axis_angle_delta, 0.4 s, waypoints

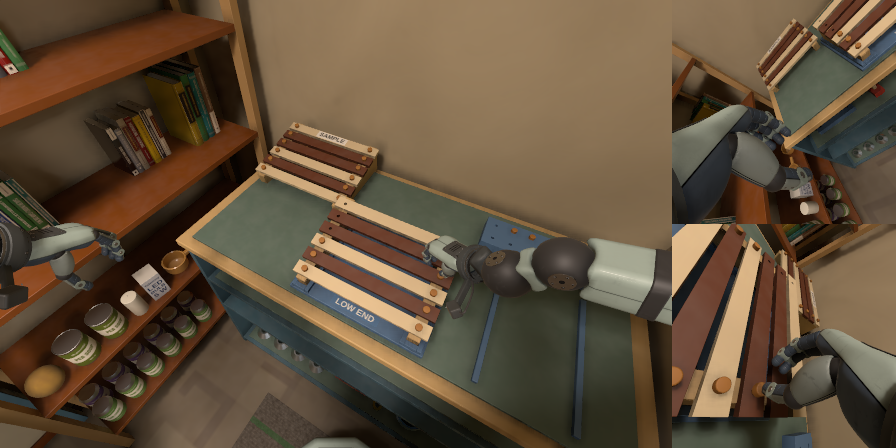R 485 -216 129, 23 -12 -97, 85 51 14, 20, tips 12 22 104, 20 55 105, 6 56 105, -8 34 54. L 395 379 258, 1 -1 -100, -94 34 -1, 45, tips 13 -11 104, 18 -68 105, 3 -68 106, -11 -68 102. Base. Head 0 49. Camera 130 1 672, 66 0 -75, 0 -100 0

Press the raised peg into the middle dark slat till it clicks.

right position: 0.2 -0.3 -1.2; rotation: -0.56 0.83 -0.01 0.1; gripper: 2.0; thumb: 0.1 0.0 0.0; index: 0.0 0.0 0.0; middle: 0.0 0.0 0.0; ring: 0.0 0.0 0.1
left position: 0.1 0.0 -0.1; rotation: -0.40 0.91 0.12 0.1; gripper: 4.5; thumb: 0.0 0.0 0.0; index: 0.0 0.0 0.0; middle: 0.0 0.0 0.0; ring: 0.0 0.0 0.0
base: 0.0 0.0 0.0
head: -0.1 -0.1
